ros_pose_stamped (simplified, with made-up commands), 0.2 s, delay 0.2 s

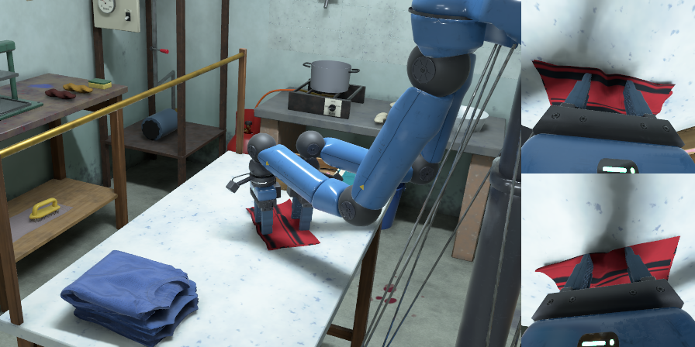R 398 -34 14, 4 3 -100, -62 79 0, 59. L 481 33 15, -5 -4 -100, 62 -79 0, 59. Base. Camera -20 1340 759, 34 -86 -39, -92 -39 5
right_pose: {position: {x: 0.3976, y: -0.0344, z: 0.0137}, orientation: {x: -0.325, y: 0.945, z: 0.008, w: 0.023}}
right_gripper: {position: 0.0590}
left_pose: {position: {x: 0.4806, y: 0.0335, z: 0.0146}, orientation: {x: 0.945, y: 0.325, z: -0.033, w: 0.012}}
left_gripper: {position: 0.0594}
base: {forward: 0.0000, left: 0.0000, turn_left: 0.000}

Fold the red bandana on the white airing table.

right_pose: {position: {x: 0.3976, y: -0.0353, z: 0.0095}, orientation: {x: -0.325, y: 0.945, z: 0.009, w: 0.023}}
right_gripper: {position: 0.0558}
left_pose: {position: {x: 0.4810, y: 0.0333, z: 0.0103}, orientation: {x: 0.945, y: 0.325, z: -0.035, w: 0.016}}
left_gripper: {position: 0.0552}
base: {forward: 0.0000, left: 0.0001, turn_left: 0.000}
